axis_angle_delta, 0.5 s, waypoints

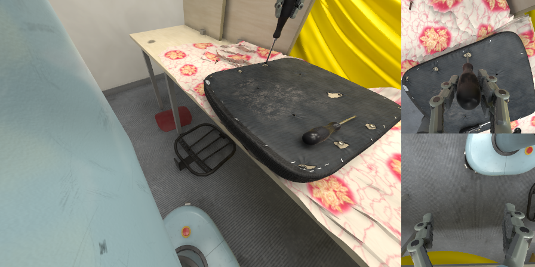R 217 -241 718, 0 0 -100, 0 100 0, 104. L 675 398 979, 3 1 -100, 82 -58 2, 32. Camera 117 63 1078, 34 52 -78, 83 -55 0

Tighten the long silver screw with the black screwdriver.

right position: 0.0 0.0 0.0
left position: 0.2 0.0 0.0; rotation: -0.01 0.01 1.00 15.7; gripper: 3.0
